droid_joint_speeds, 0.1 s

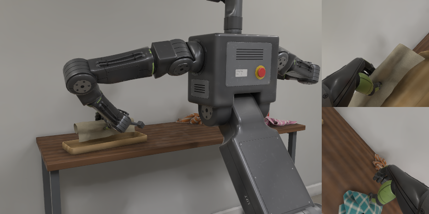R joints 27 75 -32 130 57 -65 36, 407 -280 139, -1 0 -100, 97 26 -1, 40, tips 15 19 124, 21 74 125, 4 74 125, -13 75 122, -28 77 109. L joints 48 79 -100 120 -58 -62 118, 454 347 90, 76 15 -63, -65 17 -74, 14, tips 17 -30 124, 21 -59 125, 5 -58 124, -13 -58 122, -28 -59 110. Torso joints 405. Base. Camera -835 729 376, 88 -45 -16, -46 -89 0

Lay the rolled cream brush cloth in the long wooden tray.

[0.00, 0.00, 0.00, 0.00, 0.00, 0.00, 0.00, 0.58, 0.000, 0.000, 0.000, 0.000, 0.000, 0.000, 0.000, 0.000, 0.000, 0.000, 0.000, 0.000, 0.000, 0.000, 0.000, -0.03, -0.02, -0.01, -0.02, -0.08, -0.06, 0.02, 1.00, 0.000, 0.000, 0.000, 0.000, 0.000, 0.000, 0.000, 0.000, 0.000, 0.000, 0.000, 0.000, 0.000, 0.000, 0.000, 0.000, 0.000, 0.000, 0.00]
